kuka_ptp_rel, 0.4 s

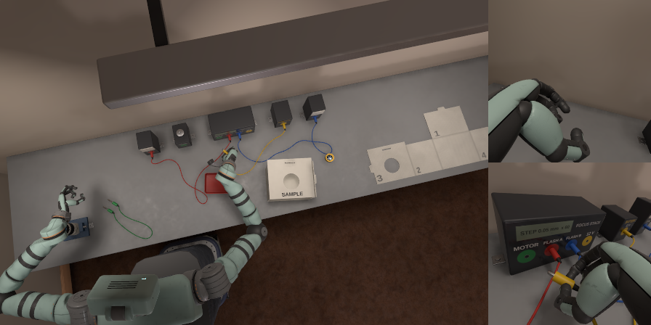R joints 30 45 -4 103 50 -96 112, 592 -374 75, 39 30 -87, 58 -81 -2, 1, tips 15 29 90, 15 47 91, 6 38 52. L joints 37 88 -25 131 57 -58 140, 525 253 216, 45 -65 -62, -82 -57 0, 16, tips 14 -20 90, 14 -59 92, 6 -36 62. Torso joints 202. Base. Camera 255 -384 1510, 19 -4 -98, -21 -98 0

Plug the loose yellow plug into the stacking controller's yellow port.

R: PTP_REL {A1 2.08, A2 -2.30, A3 2.67, A4 -3.26, A5 -4.13, A6 -11.95, A7 12.37}
R: GRIP(0.3)
R: SET_thumb({thumb_x 0.5, thumb_y 1.6, thumb_z -1.6})
R: SET_index({index_x 0.5, index_y -1.5, index_z -1.5})
L: GRIP(15.8)
